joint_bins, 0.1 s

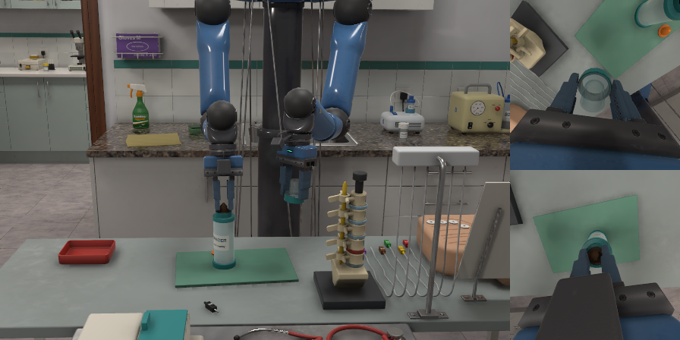R joints -11 14 98 0 -97 0, 561 -123 171, 25 5 -97, 19 -98 0, 22. L joints -20 20 96 0 -111 156, 531 51 200, 7 -3 -100, -69 -72 -3, 51. Torso joints 831. Base. Camera 1847 41 634, -96 -7 -28, -7 100 1

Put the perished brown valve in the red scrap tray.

128 128 128 128 128 128 52 128 128 128 128 128 128 111 128 128 128 128
